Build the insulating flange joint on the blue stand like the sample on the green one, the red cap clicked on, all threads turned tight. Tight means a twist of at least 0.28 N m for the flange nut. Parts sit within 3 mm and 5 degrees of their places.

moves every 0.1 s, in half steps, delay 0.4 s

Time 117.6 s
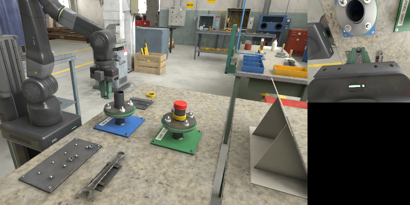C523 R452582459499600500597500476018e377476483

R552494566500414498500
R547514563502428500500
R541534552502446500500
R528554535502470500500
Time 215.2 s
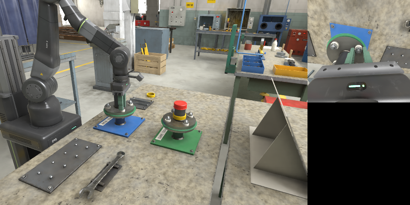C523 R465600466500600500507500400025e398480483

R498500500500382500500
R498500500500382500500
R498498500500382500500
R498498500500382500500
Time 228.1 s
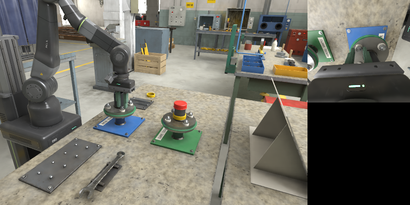C523 R465595466500600500407500536025e395479483

R524474589500466500500
R527492602500462500540
R526504607500458500540
R524512605502456500540
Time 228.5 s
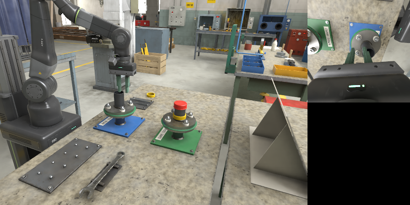C523 R468579474500600500401500517025e387477485

R524518605502454500540
R526522605502452500537
R525526603502452500500
R525530601502454500500
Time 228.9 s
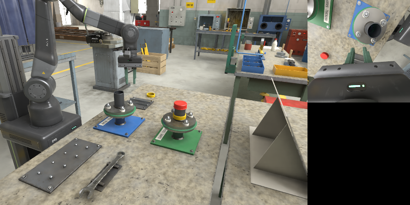C523 R474579497500600499401500486033e392478491

R527532601502454500500
R527532601500454500500
R525534599500456500500
R524538597502456500500
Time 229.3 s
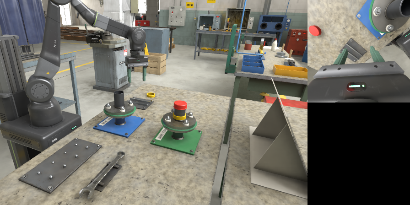C523 R480585520500600500413500451070e401482501

R526540597502458500500
R526542595502462500500
R525548593502466500500
R526552588502470500500
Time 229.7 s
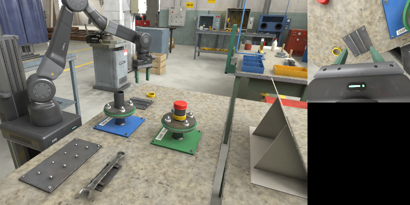C523 R486593543500600499435499424070e411489513

R527558584502480498500
R523562575502488498500
R515560550
R508552527
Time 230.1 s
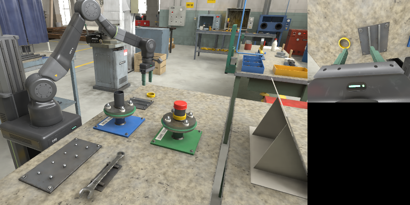C523 R493604564499600500458499409070e421500527

R504536509
R500522502
R498510498
R498504498
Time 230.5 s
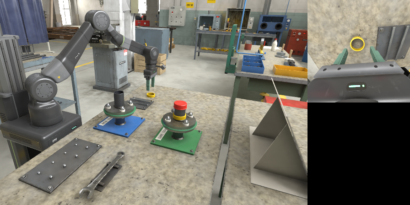C523 R497617576500600500463500407070e427511537

R500502498
hold
hold
hold
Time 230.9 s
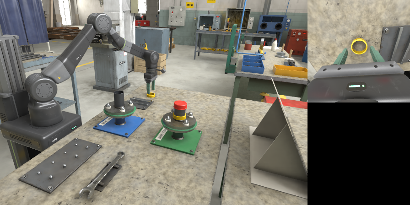C523 R497621576500600500462500407070e428513538

R498514498
R498530498500498500500
R500530498
R500520498500500500500
hold
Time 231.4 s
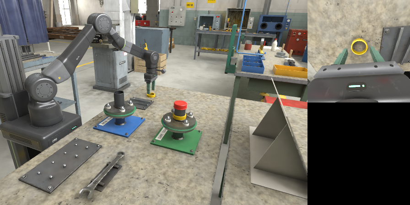C523 R497622576500600500462500407070e429514538

R498502498
R498498498500500500482
hold
hold
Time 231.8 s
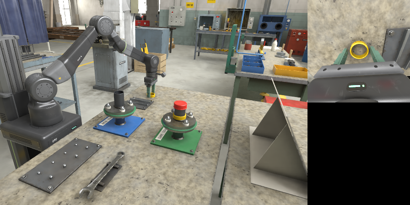C523 R497627576500600500463500407070e430516540

hold
hold
hold
hold
R498498498500500500495
